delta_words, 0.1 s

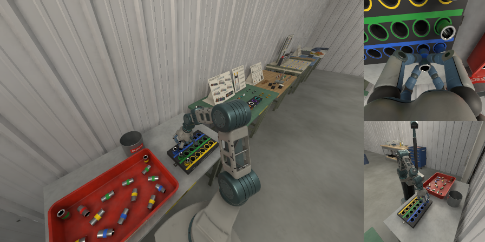R -7 661 578, -23 96 18, -96 -25 8, 25, tips 0 -21 157, 22 0 157, 0 23 157, -22 0 158. Base. Camera 1561, 0 63 78, 100 0 0

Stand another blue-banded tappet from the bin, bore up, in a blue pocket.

R right 1 down 6 near 1 close 15t500514493i480501490m499478489r523501488 B500500500
